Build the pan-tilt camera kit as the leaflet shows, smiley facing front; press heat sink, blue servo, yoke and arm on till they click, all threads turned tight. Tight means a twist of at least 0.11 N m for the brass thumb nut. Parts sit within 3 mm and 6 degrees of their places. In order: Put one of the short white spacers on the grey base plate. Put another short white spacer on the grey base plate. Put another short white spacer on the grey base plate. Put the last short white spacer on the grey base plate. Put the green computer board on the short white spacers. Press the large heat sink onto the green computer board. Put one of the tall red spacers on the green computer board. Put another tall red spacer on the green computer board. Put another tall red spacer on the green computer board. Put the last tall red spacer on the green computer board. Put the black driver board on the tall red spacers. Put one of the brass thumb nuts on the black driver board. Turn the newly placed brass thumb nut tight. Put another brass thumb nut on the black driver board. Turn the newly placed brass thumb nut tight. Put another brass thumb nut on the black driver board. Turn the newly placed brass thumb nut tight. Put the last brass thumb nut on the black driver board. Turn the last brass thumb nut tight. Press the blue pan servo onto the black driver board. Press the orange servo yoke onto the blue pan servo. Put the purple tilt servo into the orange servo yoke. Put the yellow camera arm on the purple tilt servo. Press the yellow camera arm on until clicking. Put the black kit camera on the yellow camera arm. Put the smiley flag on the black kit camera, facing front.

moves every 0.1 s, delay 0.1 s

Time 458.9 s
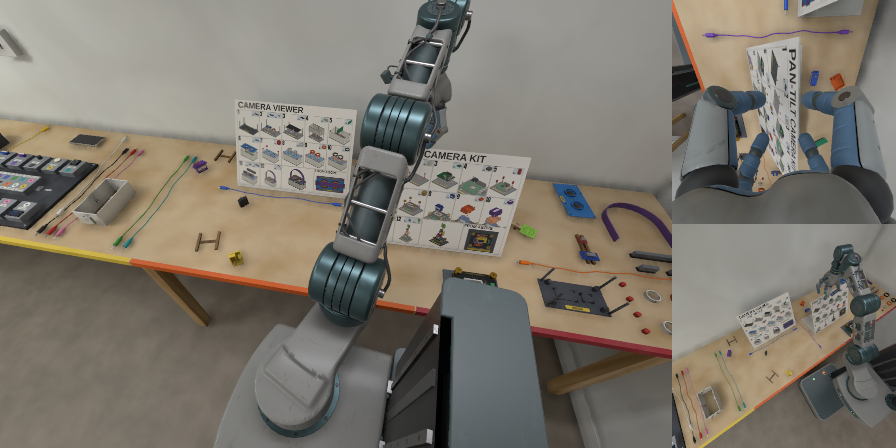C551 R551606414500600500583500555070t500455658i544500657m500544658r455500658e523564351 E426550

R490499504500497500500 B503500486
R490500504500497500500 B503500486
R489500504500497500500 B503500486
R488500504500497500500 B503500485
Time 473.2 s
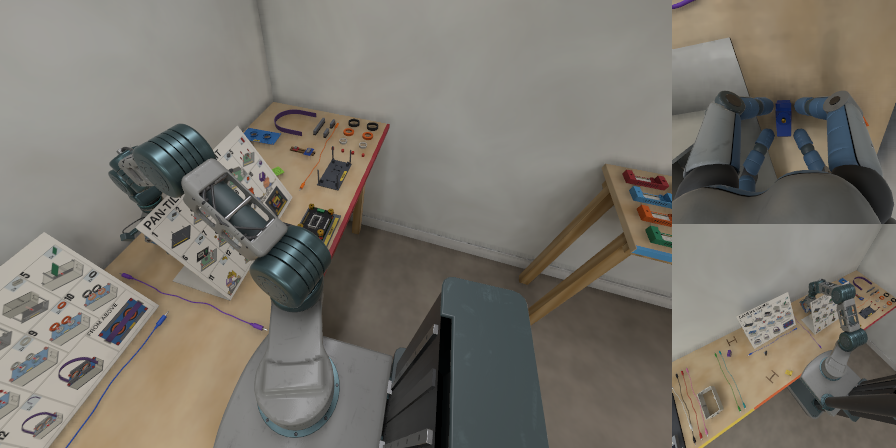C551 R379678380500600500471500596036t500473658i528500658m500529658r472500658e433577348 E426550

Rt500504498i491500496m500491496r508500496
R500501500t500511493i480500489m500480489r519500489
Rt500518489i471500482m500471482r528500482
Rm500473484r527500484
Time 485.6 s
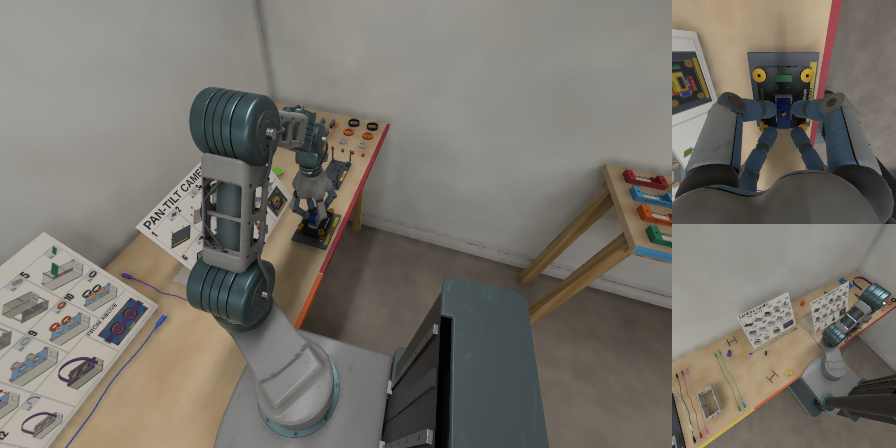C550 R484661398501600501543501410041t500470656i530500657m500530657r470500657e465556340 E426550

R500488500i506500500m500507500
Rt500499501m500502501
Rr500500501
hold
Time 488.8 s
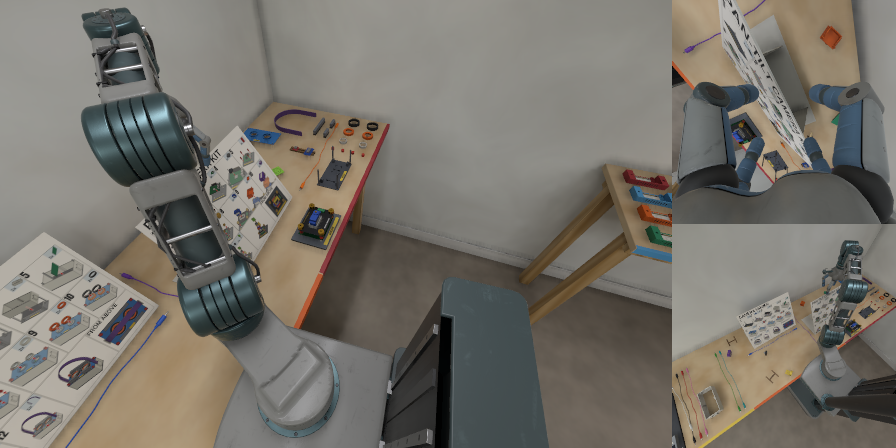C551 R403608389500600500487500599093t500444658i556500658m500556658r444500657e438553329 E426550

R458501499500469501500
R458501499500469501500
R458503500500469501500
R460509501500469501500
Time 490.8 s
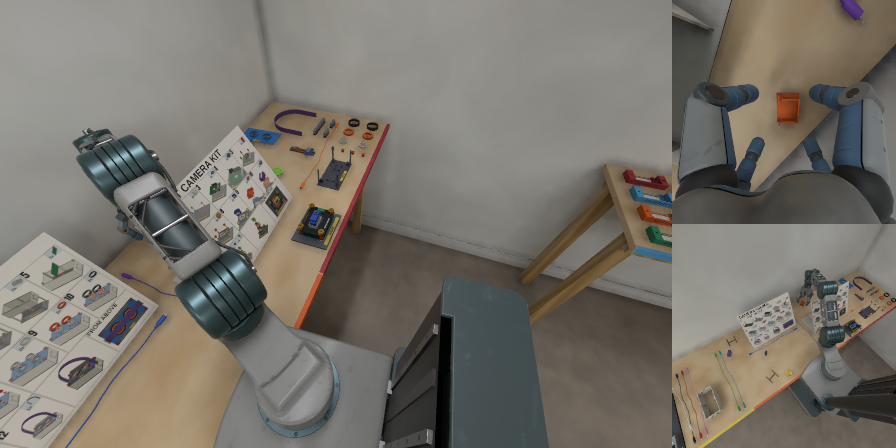C551 R361669392500600500416499554093t500444658i556500658m500556658r444500657e410579345 E426550

hold
hold
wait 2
R498508502t500511500i489500500m500489500r511500500
R495516503499501499500t500509498i486500498m500486498r514500498
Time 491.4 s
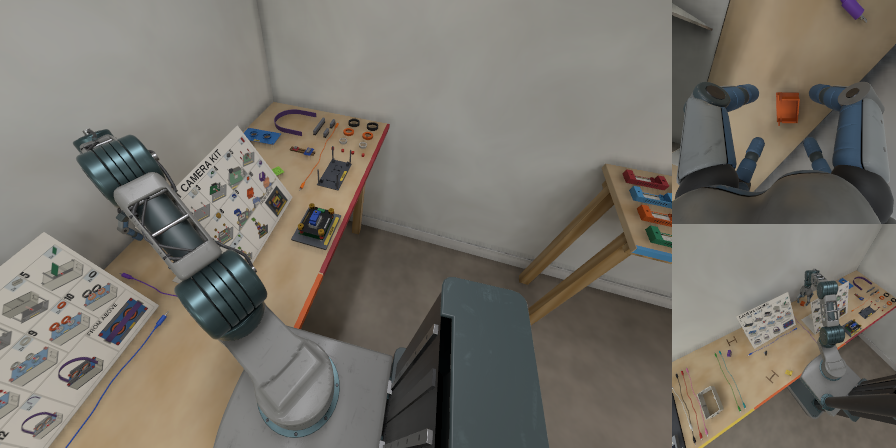C551 R361669392500600500416499554093t500444658i556500658m500556658r444500657e410579345 E426550

R495521503t500504500i496500500m500496500r504500500
R496521502t500501500i498500500m500498500r502500500
R499517501t500515497i480500495m500480495r520500495
R500512500t500504500i497500500m500497500r502500500
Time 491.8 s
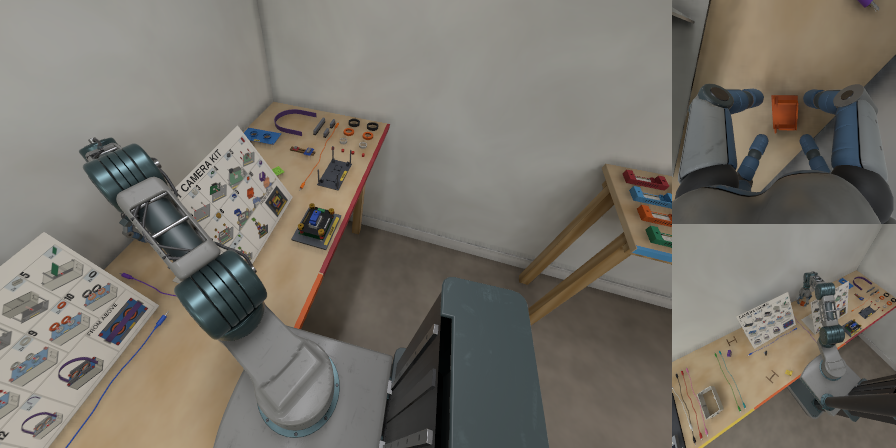C551 R359677393501600499416501554078t500451657i548500657m500548657r453500657e408586347 E426550

R500506500t500510498i485500496m500485496r515500496
Rt500494502i508500502m500509502r491500502
Rm500507502r493500502
R500500500i510500503m500510503r490500503
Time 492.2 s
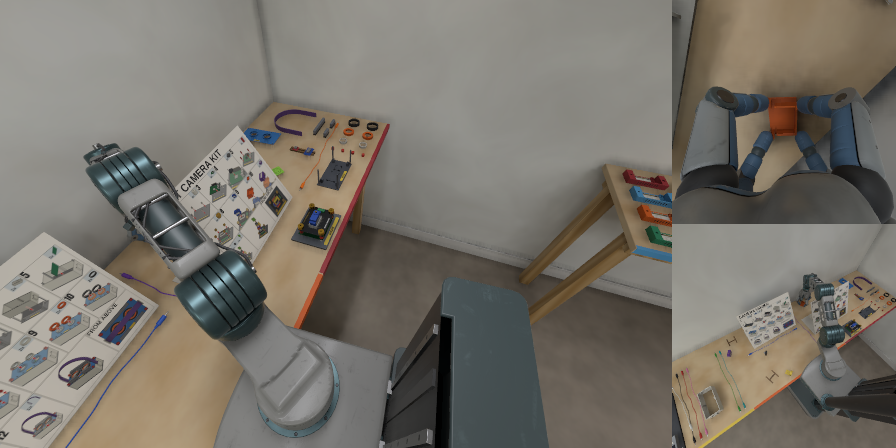C551 R359680393500600500416501554061t500459657i538500656m500539656r461500656e407587347 E426550

Ri505500501m500504501r496500501
Rt500512500i489500500m500488500r512500500
R500500501m500487500r513500500
R500500501501500501500t500508500i491500500m500492500r509500500
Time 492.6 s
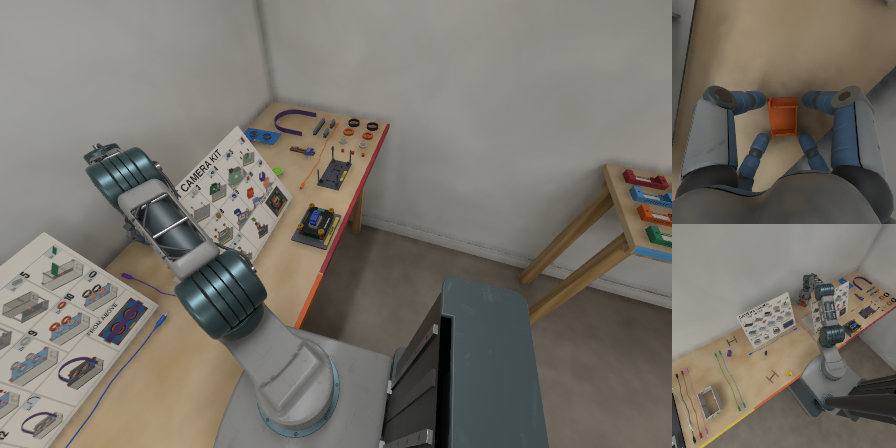C551 R359681393500600500416501554060t500461658i540500658m500540658r460500658e407587347 E426550

Rt500503498i494500498m500495498r505500498
R500501500t500506497i489500496m500489496r510500496
Rt500510496i484500494m500484494r515500494
Rt500509497
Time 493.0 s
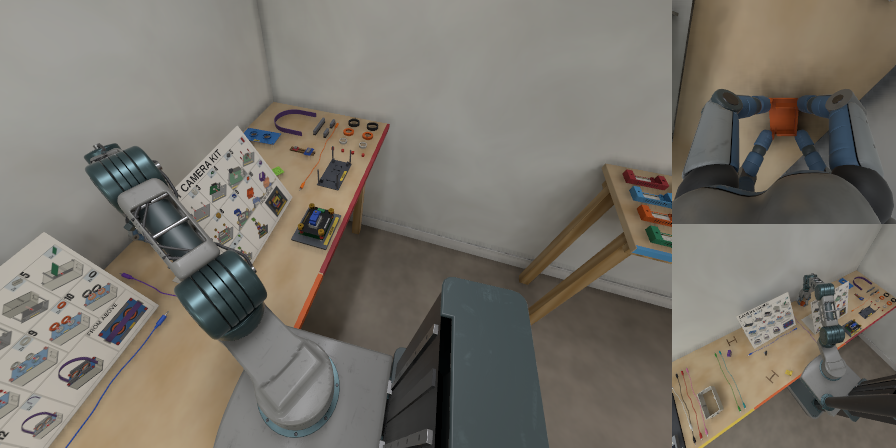C551 R359681393500600500416499554051t500465657i536500657m500536657r465500657e407587347 E426550

hold
hold
R500487499
R501473499
R503459498
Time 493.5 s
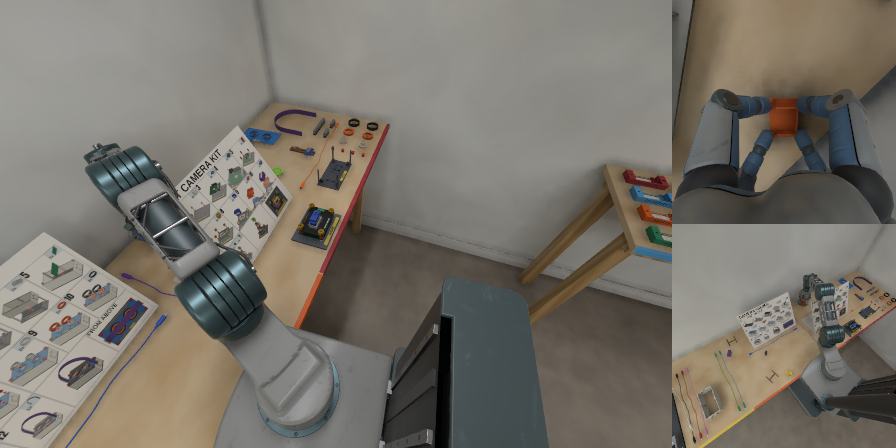C551 R359677393499600500416499554051t500466656i536500657m500535657r465500657e408584346 E426550

R506452498
R507448497
R509447497
R509447497
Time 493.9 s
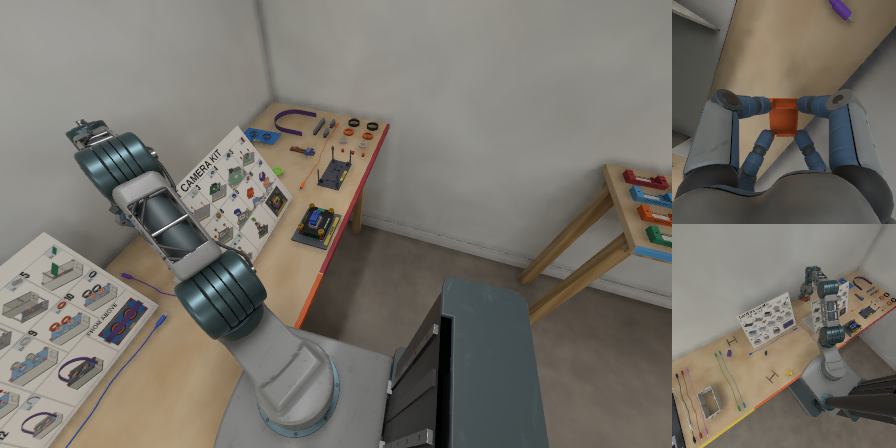C551 R361657392499600501416499554051t500466656i536500657m500535657r465500657e413574342 E426550

R509447497
R508447497
R508447497
R508448497
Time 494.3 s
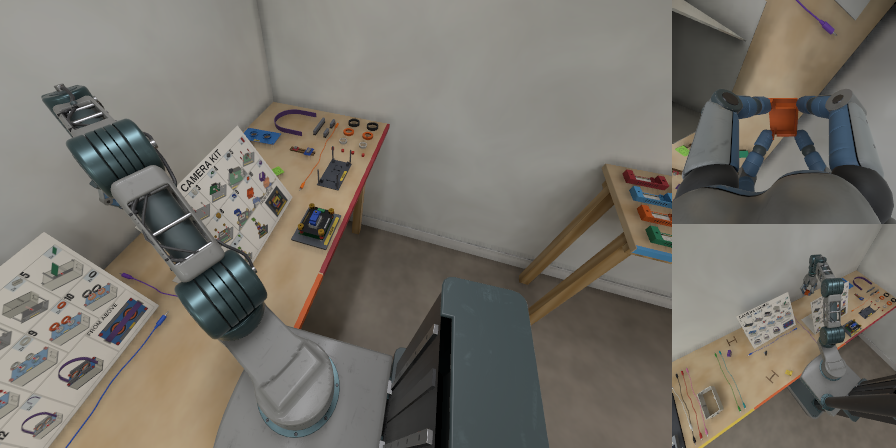C551 R365638391499600501416499554051t500466656i536500657m500535657r465500657e416569340 E426550

R510448498
R517451498499499499500
R525456498499498499500
R537468499500495500500
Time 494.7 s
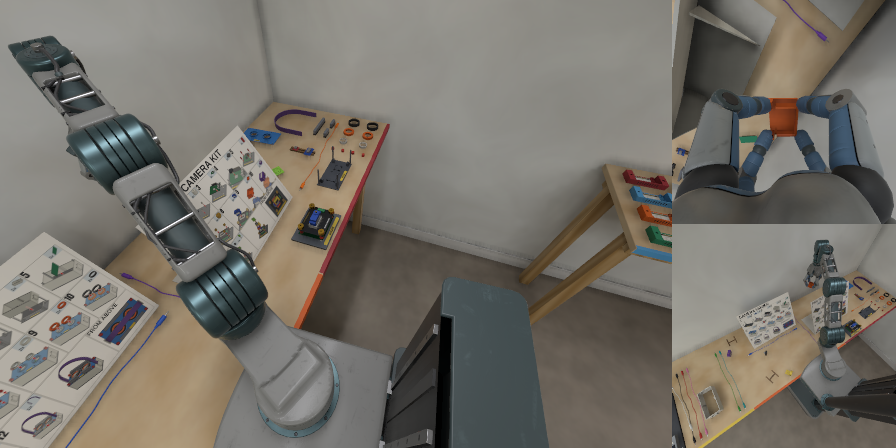C551 R371614390500600500416500554051t500466656i536500657m500535657r466500657e421565339 E426550

R546479500500491500500e538474491
R552490500499488500500
R554497501499488499500
R554501500500488499500
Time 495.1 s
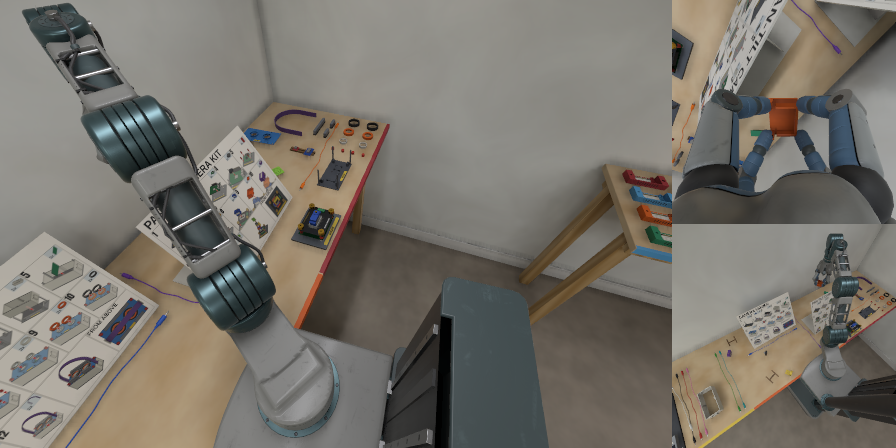C551 R390606389499600500409499542051t500466656i536500657m500535657r466500657e437555334 E426550

R553501500500488499500
R554500501500489500500
R554501501499489500500
R554501500499488499500
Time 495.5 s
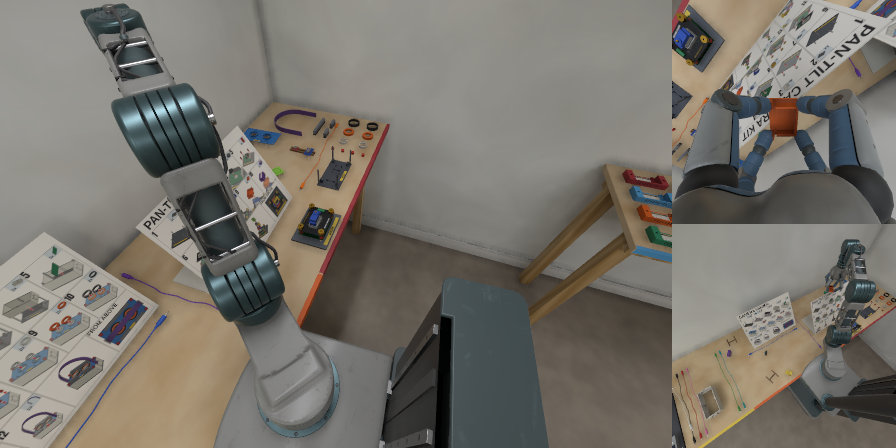C551 R413607389499600501403499526051t500466656i536500657m500535657r466500657e453550328 E426550

R554501501499488499500
R553501501500488499500
R553500500500488499500
R553500500500489499500
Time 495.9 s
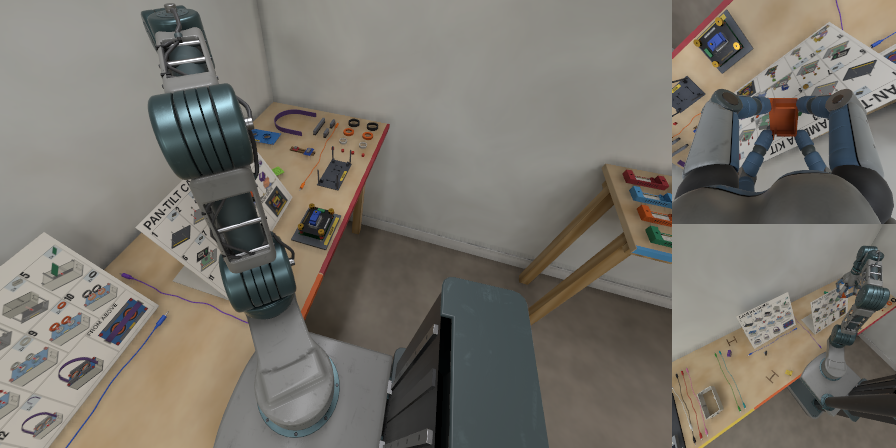C551 R433607390499600500401499510051t500466656i536500657m500535657r466500657e462548324 E426550

R553503502500489499500
R552510503500488499500
R549518504500488499500
R542528505500489499500
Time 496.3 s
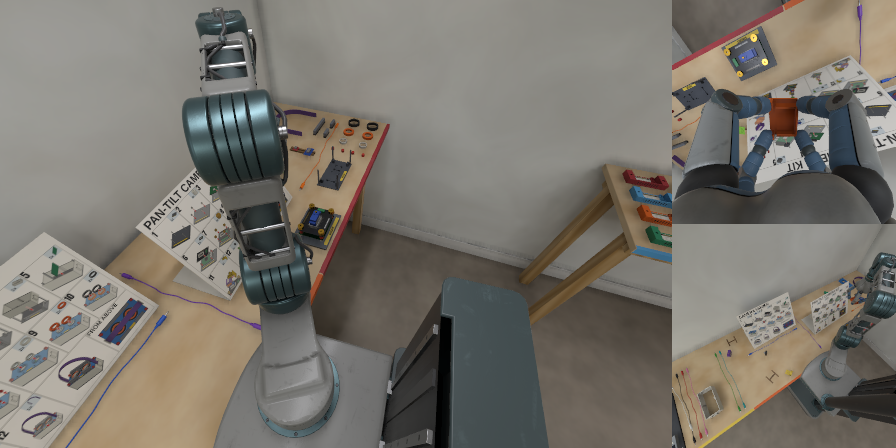C551 R458610390500600500400500491051t500466656i536500657m500535657r466500657e475548320 E426550

R535537506500489500500
R528544507500488500500
R524547508500488500500t500507498i485500494m501485494r513500496
R520548509500488499500m501485494
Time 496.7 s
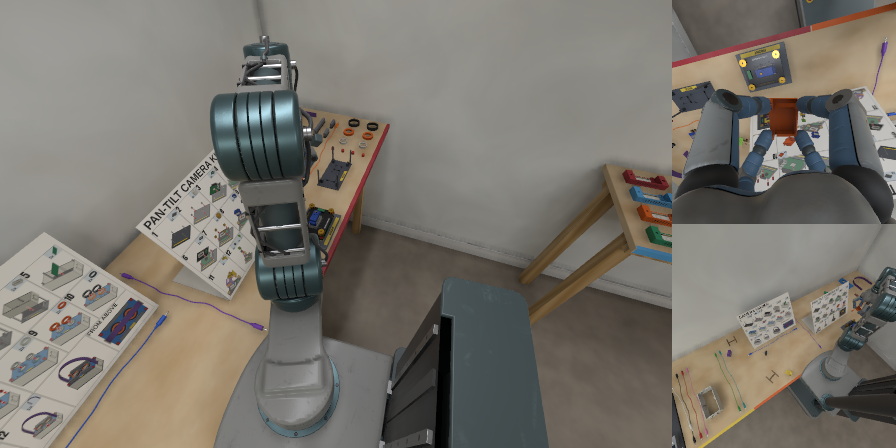C551 R472627393500600499403500474051t500466656i536500657m500535657r466500657e480548324 E426550

R519547509501489499500m501485495
R518544508501490500500i485500495m501486495
R516539507501492500500m501486495
R512532506501495500500m501486495
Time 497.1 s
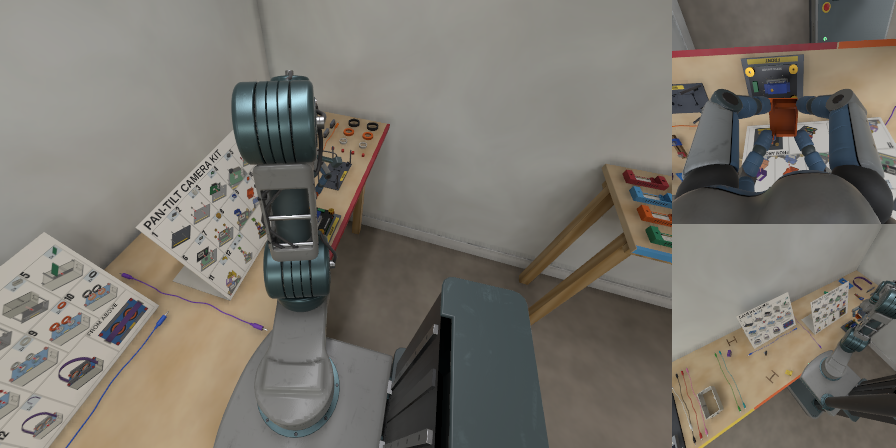C551 R480646396500600499409500460050t500465657i535500657m500535657r465500657e483549333 E426550

R509524504m501486495
R505513502m501486495
Rm501486495
Rm501486495
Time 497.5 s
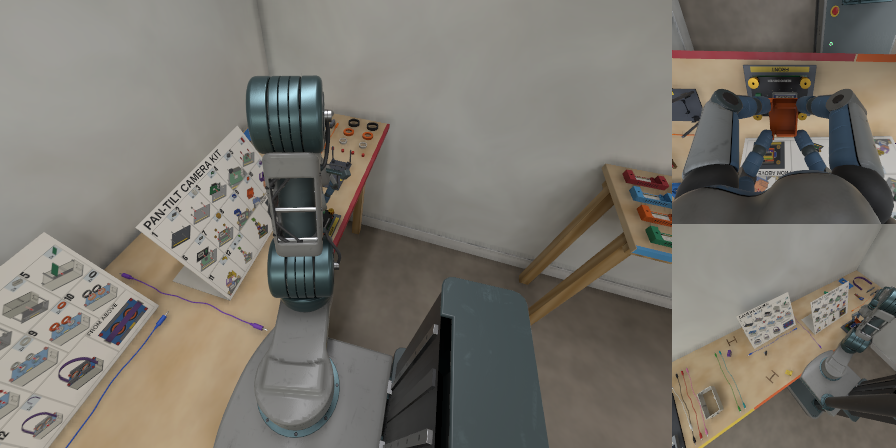C551 R483654398500600500410500457050t500465657i535500657m500535657r465500657e484550337 E426550

Rm501486495
Rm501486495
Rm501486495
Rm501486495
Rm501486495
Rm501486495
Rm501486495
Rm501486495
R500501500m501486495
R500503500m501486495
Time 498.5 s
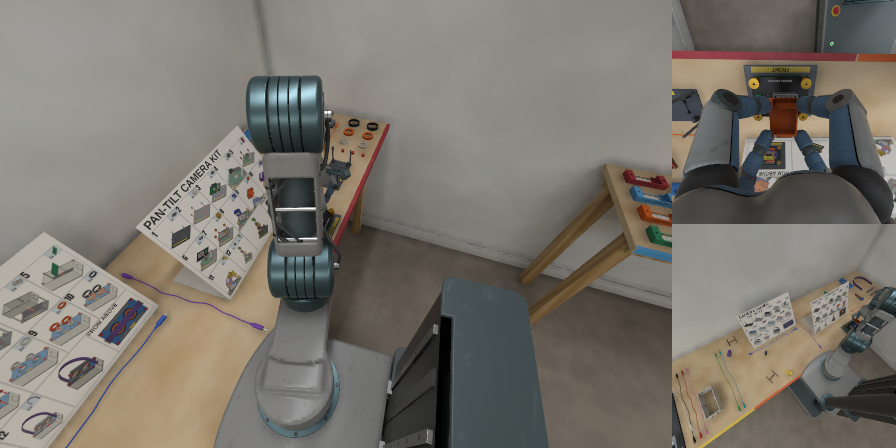C551 R483655398500600500410500457050t500465657i535500657m500535657r465500657e484550337 E426550

R500504500500500499500m502486495
R500504500m502486495
R500505500m502486495
R500505500m502486495
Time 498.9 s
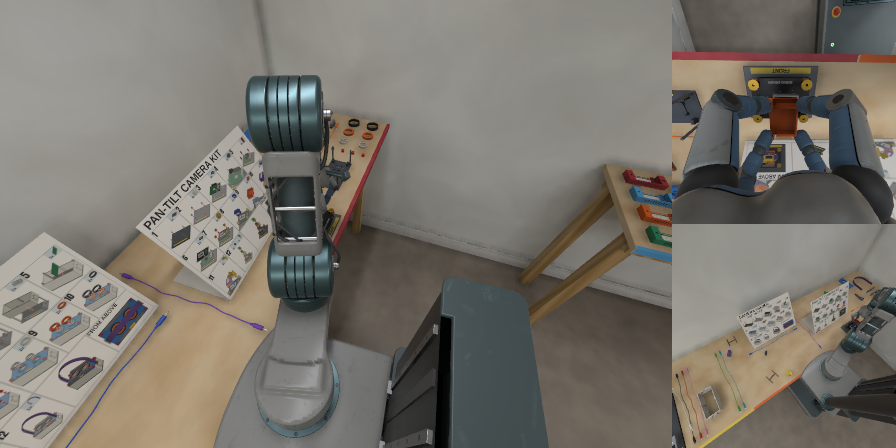C551 R484656398501600500410501457050t500465657i535500657m500535657r465500657e484551338 E426550

R500505499m502486495
R500504499500500499500i485499495m502486495
R500505500i485499495m502486495
R500505500i485499495m502486495r513499495
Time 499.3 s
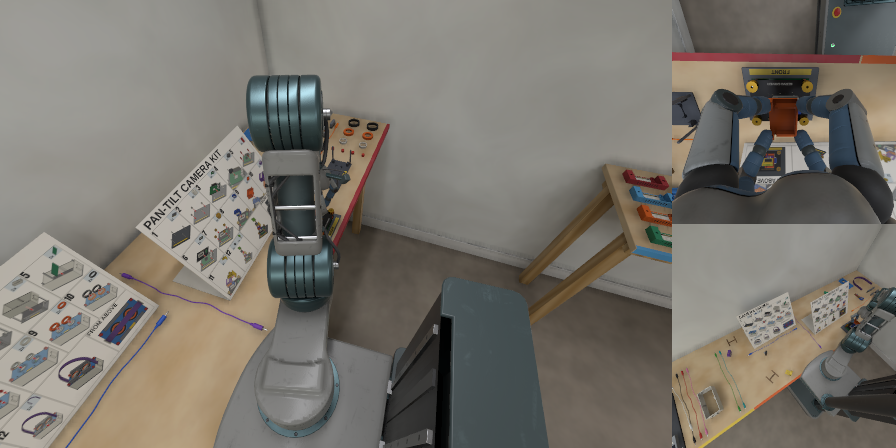C551 R484658398502600500410502457050t500465657i535500657m500535657r465500657e483551340 E426550

R500505500i485499495m502486495r513499495
R500505499i485499495m502486495r513499495
R500505500i485499495m502486495r513499496
R500505500i485499495m502486495r513499496
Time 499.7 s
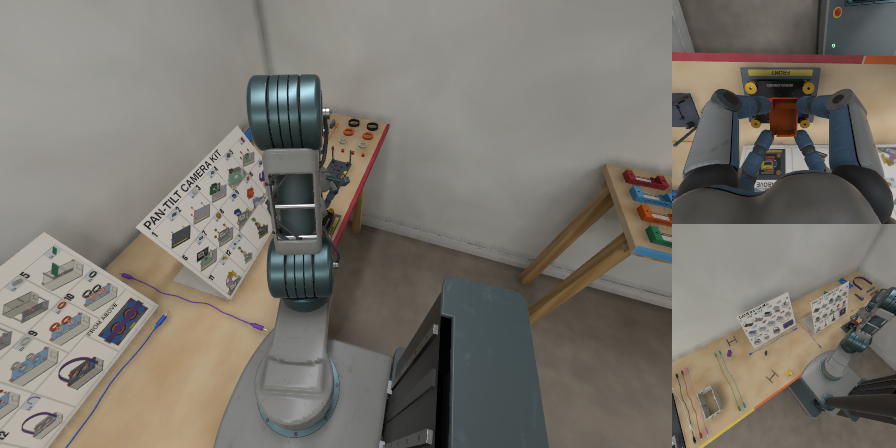C550 R484660398502600500410502457051t500465657i535500657m500535657r465500657e483551341 E426550

R500504500i485499495m502486495r513499496
R500500500i485499495m502486495r513499496
Ri485499495m502486495r513499496
Ri485499495m502486495r513499496
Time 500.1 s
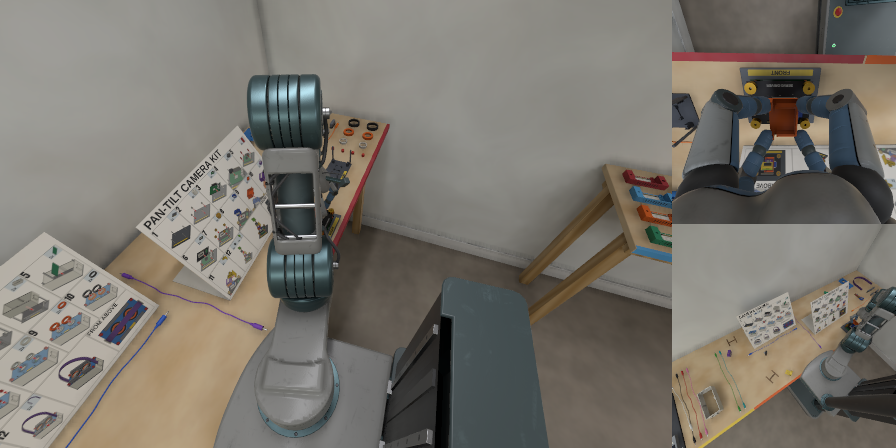C551 R484661398502600500410502457050t500465657i535500657m500535657r465500657e483551341 E426550

Ri485499495m502486495r513499496
Ri485499495m502486495r513499496
Ri485499495m502486495r513499496
Rt500510497i480499492m502481492r518499493
R501502500t500521491i465499482m502465482r534499483
R501504500t500531484i452499469m501453469r546499470
R502506500t500531484i452499469m501453469r546499470
R502508500i453499469m501453469r546499470
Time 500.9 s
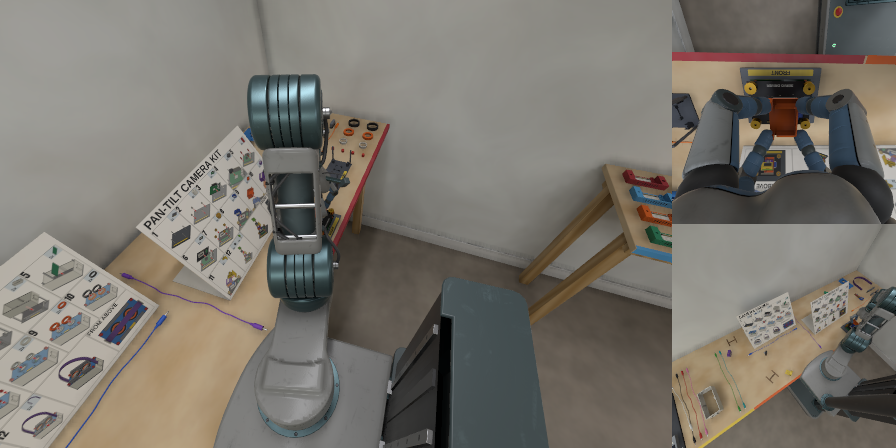C550 R484661398502600500410502457048t500466656i534500656m500534656r466500656e483552341 E426550

R501510499i453499470m501454470r546499471
R501511499499500500500t500532483r546500470
R501513500
R501515500
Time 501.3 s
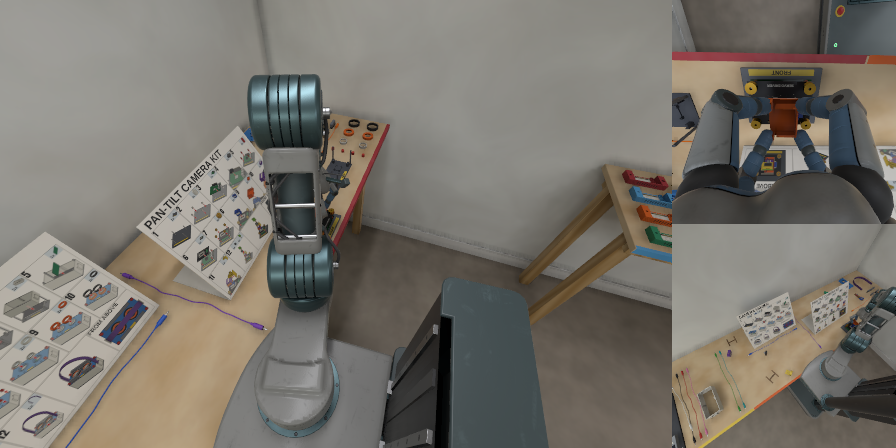C550 R484661399502600501410502457048t500466656i534500656m500534656r466500656e483552342 E426550

R502516500
R501501501499500500500
hold
hold
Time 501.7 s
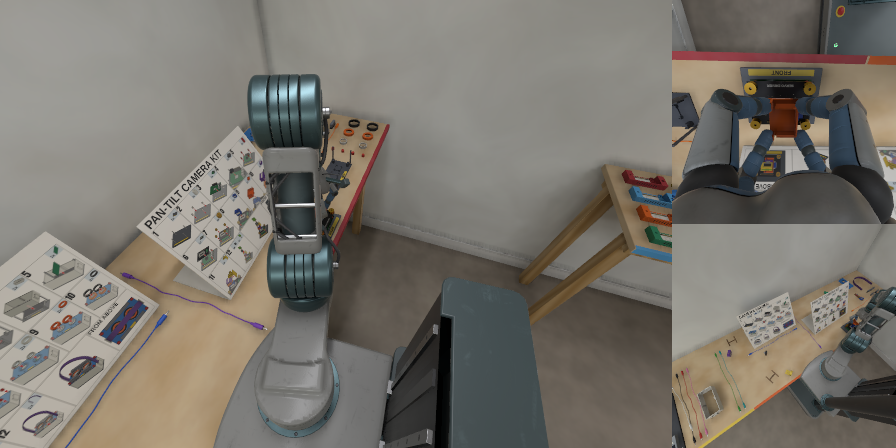C550 R484661398502600501410502456048t500466656i534500656m500534656r467500656e483552341 E426550

hold
hold
hold
R503499500t500518492i472500487m500472487r528500487
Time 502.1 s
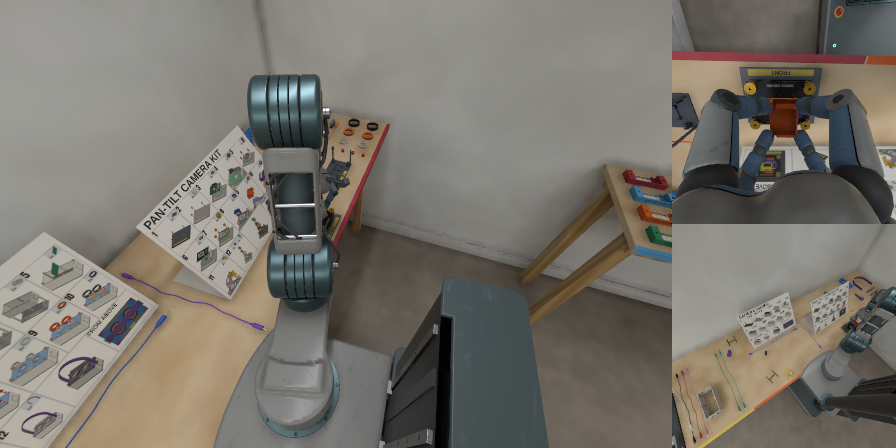C550 R484661398502600500410502456048t500466656i534500656m500534656r467500656e483552341 E426550

R503497500t500502499i497500499m500497499r503500499
R504492500t500498500i502500500m500502500r498500500
R503487500t500496500i504500500m500503500r496500500
R502479500500500500500t500491500i509500500m500508500r490500500
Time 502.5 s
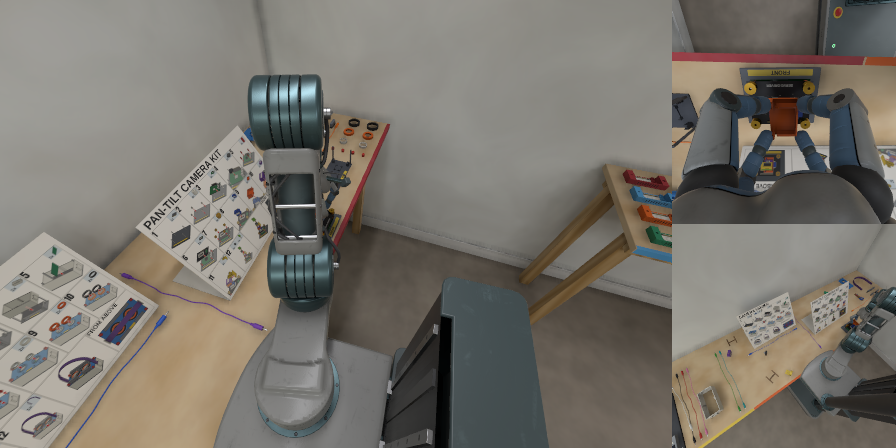C551 R484659398502600500410502457055t500464656i537500656m500538657r464500656e484551339 E426550

R500476500t500487501i512500500m500513500r487500500
R500477500i510500501m500511501r489500501
R500480500
R500488500
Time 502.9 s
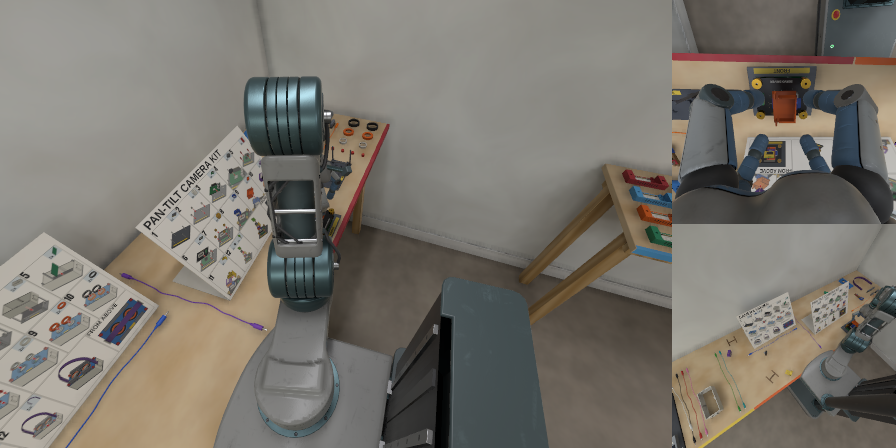C551 R484650398502600500410502457077t500452657i547500657m500548657r453500657e484550335 E426550

hold
Ri501500500
R500500500
hold
Ri494500500m500491502r506500500
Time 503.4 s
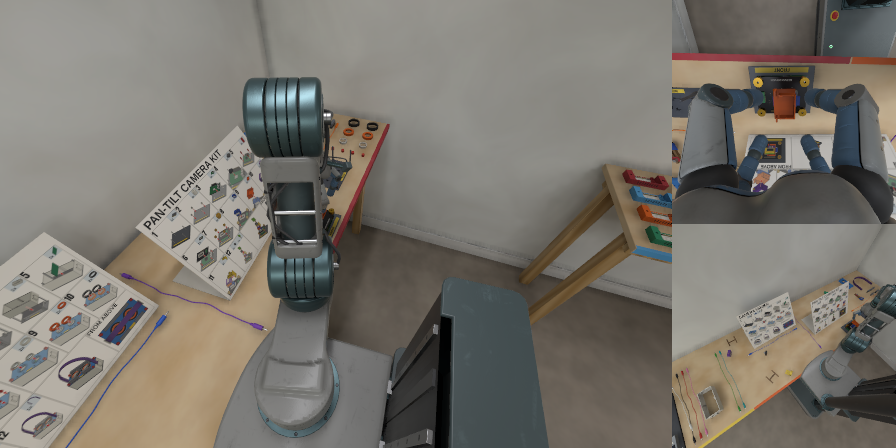C551 R484648398502600500410502456079t500451657i549500657m500549657r451500657e484550334 E426550

Rm500492503
Rm500480495r505500500
Rm500480495
Rm500480494
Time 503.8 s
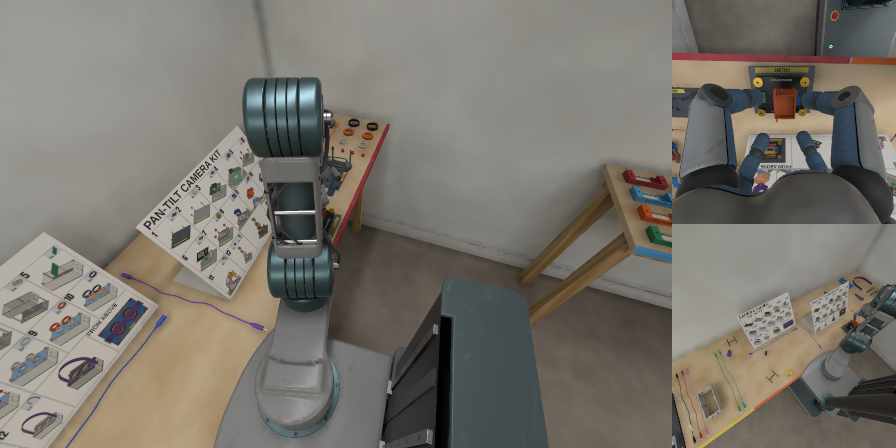C551 R484648398502600500410502456062t500451657i543500657m500532656r457500657e484550334 E426550

Rm500481492
Rm500482491
Rm500483490
Rm500484489
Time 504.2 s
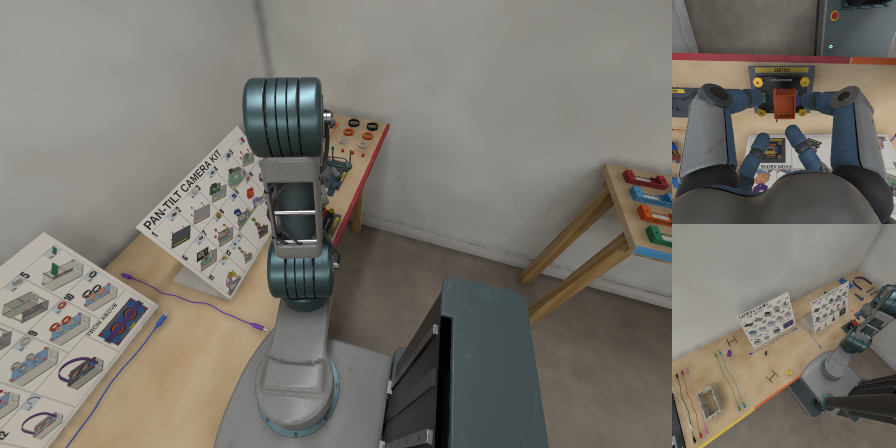C551 R484648398502600500410502456040t500451657i543500657m500511647r457500657e484550334 E426550

Rm500485488
Rm500485487
Rm500487486
Rm500488486
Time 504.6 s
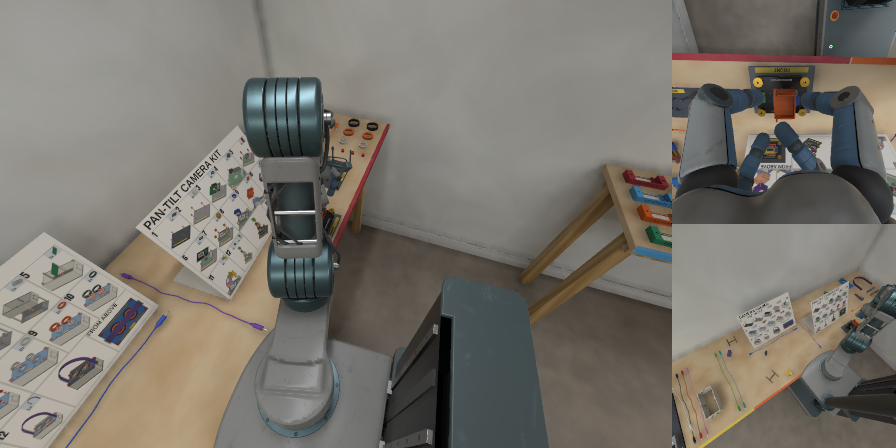C551 R484648398502600500410502456023t500451657i543500657m500493632r457500657e484550334 E426550

R499500498500501500500m500489485
R492500490499504501500m500490484
R483501480499508502500m500491484
R473501469498513503500m500493484
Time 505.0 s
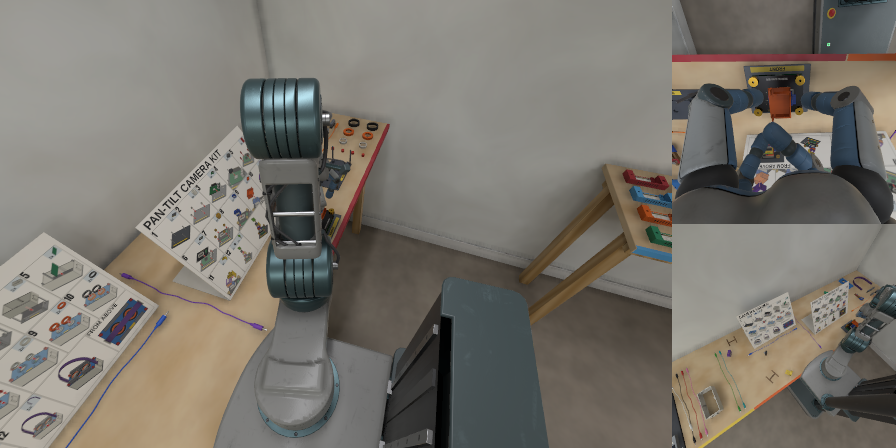C551 R481649394500600499408500462010t500451657i543500657m500480614r457500657e483549331 E426550

R468501461497516503500m500496487
R464501457497518503500m500498489
R463502456496519503500
R463502455495519503500
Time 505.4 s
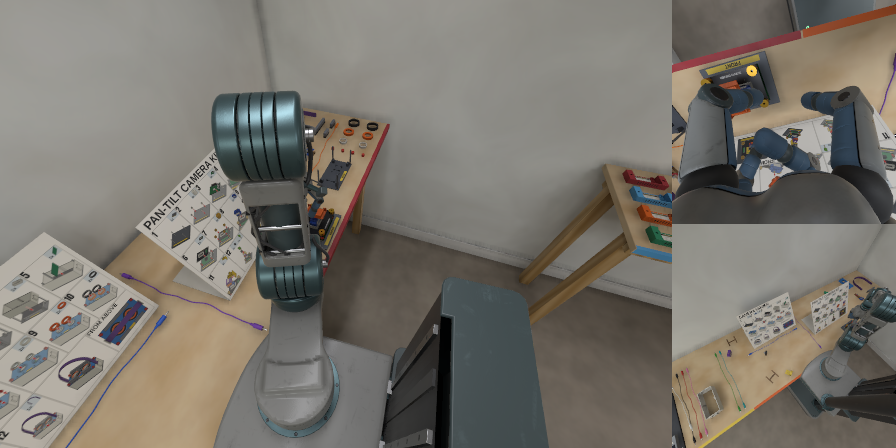C550 R466649377495600496401495486006t500451657i543500657m500476600r457500657e478548318 E426550

R465502457495517503500
R473501468496513503500
R483501479497509502500
R488501486498506501500
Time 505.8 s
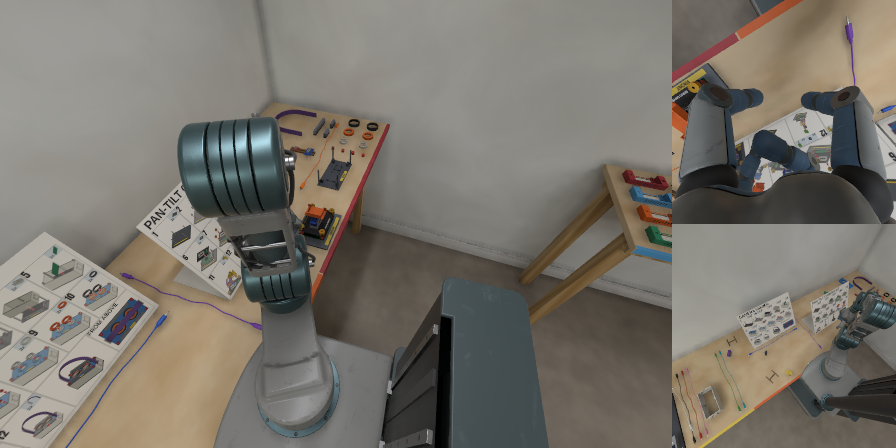C551 R455650363491599493401492507006t500451657i543500657m500476599r457500657e474549307 E426550

R488500488498505501500e514500498
R488500487498505501500e532500505
R491501486498506501500e536500508
R483501479497509502500e533500508
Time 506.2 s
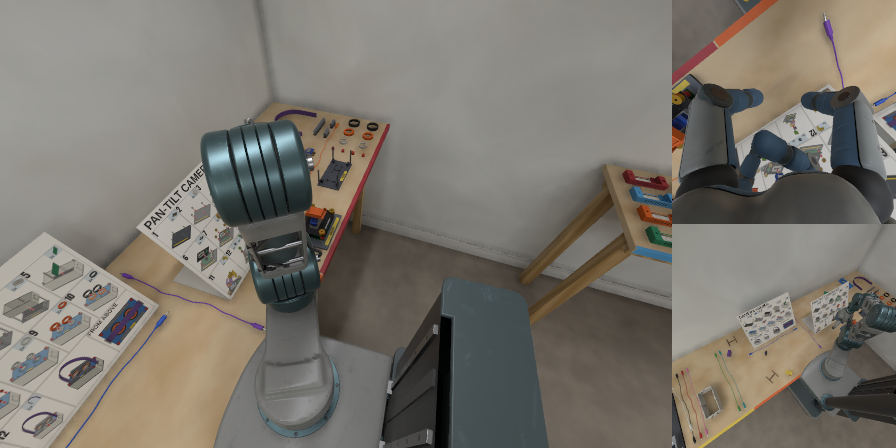C551 R450650357490599491402491515006t500451657i543500657m500476599r457500657e483549307 E426550

R472501468496513502500e530499509
R467501459495516503500e525499510
R465502455494518503500e516498511
R463502455493518502500e506498512
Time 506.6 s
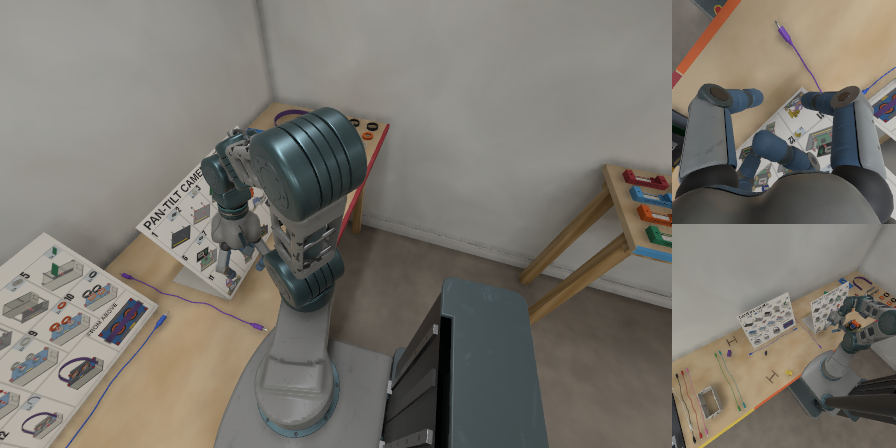C551 R439651344486598489406490534006t500451657i543500657m500476599r457500657e492549310 E426550

R462502456493518502500e499499512
R462502456493518502500e494499512
R463502455493518502500e488498513
R462501455493518502500e482498512
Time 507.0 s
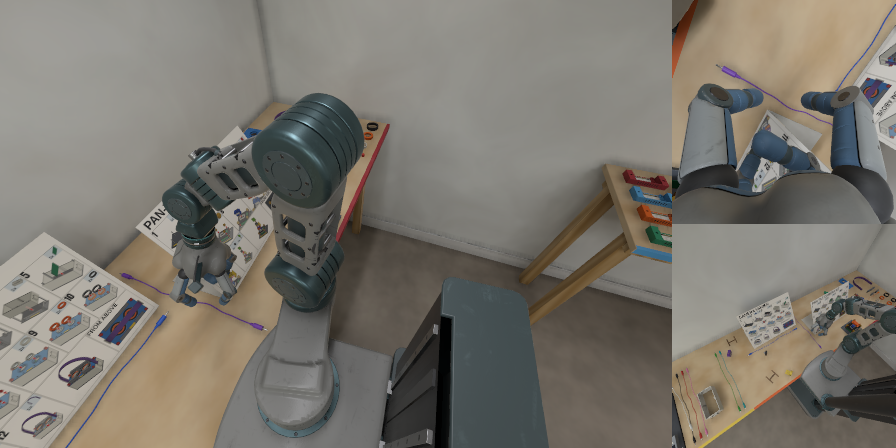C551 R421652323480597484421493561006t500451657i543500657m500476599r457500657e491548316 E426550

R462501455492518502500e477499509
R462502455492518502500
R462502455492518501500
R461502455491517501500
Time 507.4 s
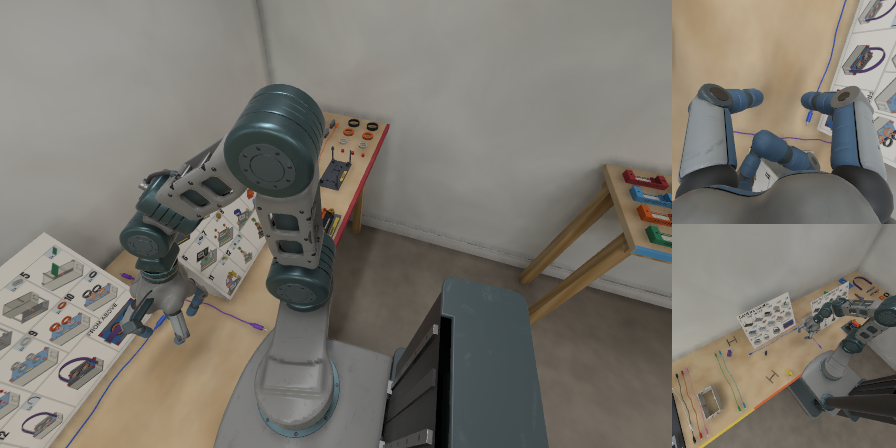C551 R408653307474595481437499577006t500451657i543500657m500476599r457500657e483548319 E426550

R462502456491517501500
R462502456491517501500
R462502456491518500500
R461502455491517500500
